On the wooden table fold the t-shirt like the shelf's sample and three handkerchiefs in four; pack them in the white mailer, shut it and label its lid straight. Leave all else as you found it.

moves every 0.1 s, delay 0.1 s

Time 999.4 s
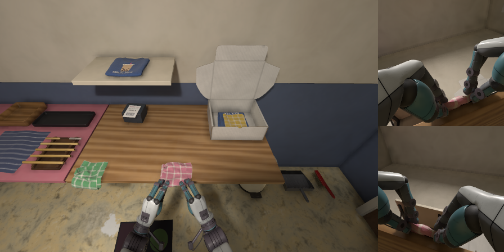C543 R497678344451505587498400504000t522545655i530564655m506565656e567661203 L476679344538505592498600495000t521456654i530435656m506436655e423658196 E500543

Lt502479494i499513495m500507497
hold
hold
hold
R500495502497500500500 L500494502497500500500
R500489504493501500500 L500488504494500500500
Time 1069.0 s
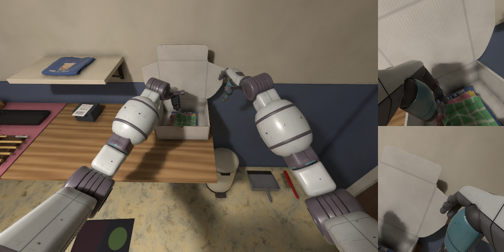C543 R545611439476584548499450587100t521498653i530618655m506618655e602624293 L486645444520597512499512401000t521449653i531435655m506437654e428620309 E500543

hold
L499503500499500500500i499503499
L499506499498500501500
L498510498497500502500
L498513498496500503500
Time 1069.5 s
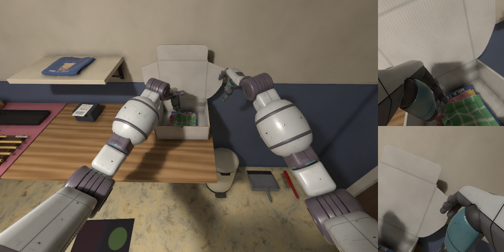C543 R545611439476584548499450587100t521498653i530618655m506618655e602624293 L486646443519598510499510401000t521449653i530435655m506436654e428620309 E500543

L498515498495500503500
L498515498495500503500
L498515498495500503500
L498515498495500503500
L499515498497500503500t501498499
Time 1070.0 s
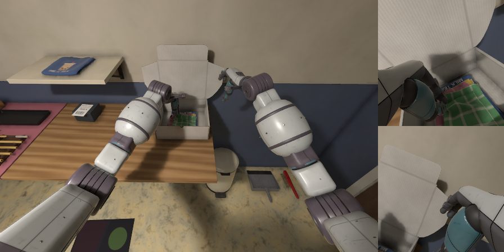C543 R545611439476584548499450587100t521498653i530618655m506618655e602624293 L485654442514599501499502400000t520449653i530435655m506436654e430618311 E500543

L499516499498500502500i500502499
L499517499498500501500
L499515499498500501500
L499512499
L499509499
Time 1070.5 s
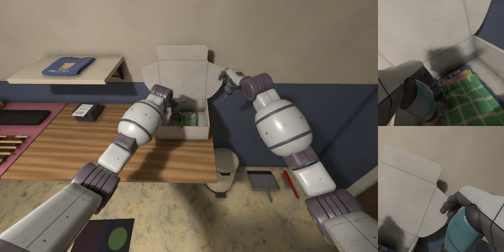C543 R545611439476584548499450587100t521498653i530618655m506618655e602624293 L484662441511599497499497400000t521449652i530434654m506436654e432619310 E500543

L500505500i500503500m500501500
Lt501493498i500507498m500502499
Lt502487496i499510496m500504498
Lt502486496i499510496
Lt502486496i499510497
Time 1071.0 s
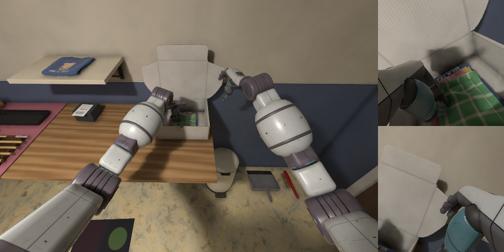C543 R545611439476584548499450587100t521498653i530618655m506618655e602624293 L484664441511599497499497400000t520448652i530436654m506438653e432619310 E500543

hold
Li499511496
hold
L500500501
L500500502
L500500504499499501500
